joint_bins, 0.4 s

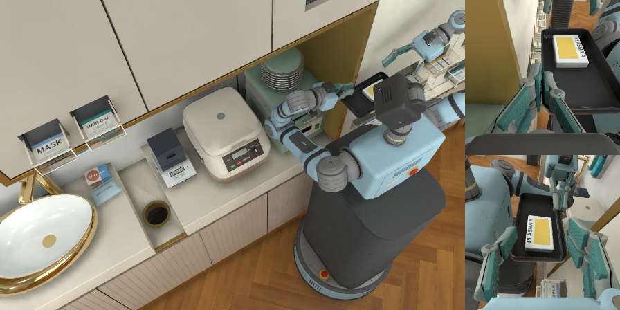R joints 30 138 125 21 68 -84, 195 -132 1316, 6 87 -50, 99 2 14, 73. L joints 70 2 137 102 -109 30, 245 6 1258, 1 -92 -39, -100 -2 2, 2. Torso joints 329. Camera -365 711 2390, 46 -19 -87, -49 -87 -7

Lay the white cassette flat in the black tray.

129 126 119 125 137 134 169 128 129 128 128 129 128 0 128
